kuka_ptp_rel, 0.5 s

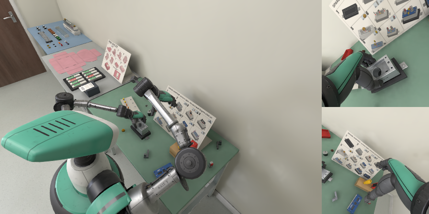R joints 122 19 -79 98 -97 99 -102, 430 40 415, 0 0 -100, 100 0 0, 96, tips 15 -12 123, 21 106 124, 4 106 125, -13 107 122, -28 104 102. L joints 47 83 -62 130 42 -56 61, 429 280 72, 1 -1 -100, -100 -2 -1, 50, tips 16 -13 125, 21 -77 126, 4 -78 126, -12 -78 121, -28 -78 109. Torso joints 301. Base. Camera 28 -443 1036, 45 55 -70, 77 -64 -1

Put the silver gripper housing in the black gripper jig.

R: PTP_REL {A1 -0.09, A2 -0.14, A3 -0.10, A4 -0.36, A5 -0.09, A6 -0.11, A7 -0.22}
L: PTP_REL {A1 -0.49, A2 -0.51, A3 -0.26, A4 -0.78, A5 -0.65, A6 0.50, A7 0.03}
L: GRIP(35.3)
